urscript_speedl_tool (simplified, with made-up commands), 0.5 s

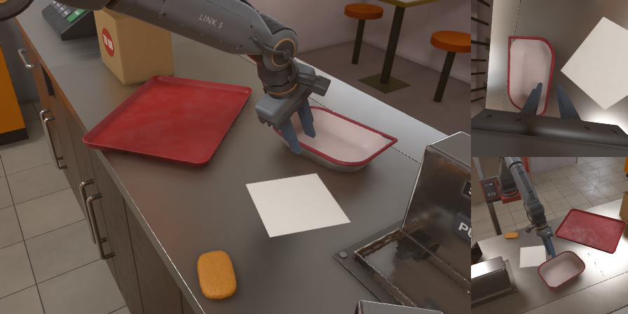R 147 482 779, 33 89 32, -64 46 -61, 38. Camera 550, 0 56 83, 100 -1 0

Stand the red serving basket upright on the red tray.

speedl(in_tool([0.001, -0.001, 0.018, 0.00, 0.00, 0.00]), a=5)
rq_move(179)
